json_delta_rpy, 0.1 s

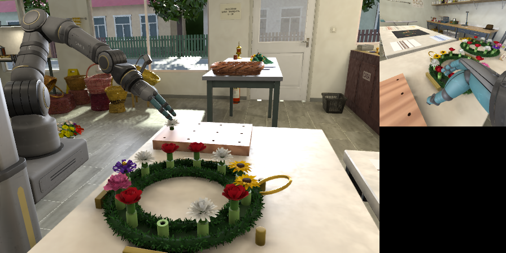R 89 -408 115, 28 -60 -75, -91 -42 0, 69, tips 12 -2 105, 18 80 105, 3 80 105. Base. Camera -664 -597 317, 94 16 -31, 16 -99 -3

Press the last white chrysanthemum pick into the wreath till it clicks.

{"arm": {"position": {"x": 22.3, "y": 4.6, "z": 0.2}}}
